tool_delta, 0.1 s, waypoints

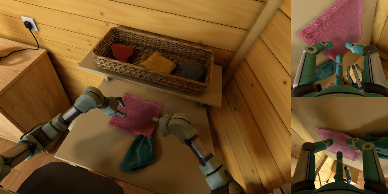R 140 776 436, -16 85 49, -79 19 -58, 38, tips 0 -27 146, 23 14 147, -24 14 147. L -74 776 504, 47 83 29, 19 -42 89, 38, tips 0 27 146, 23 -14 146, -23 -13 146. Base. Camera 874, 6 79 61, 100 -7 0

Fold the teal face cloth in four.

R515506482490501524499t500501499i500500500m500500499 L486486489504499499501t500500500i500500500m500500500 B500500500
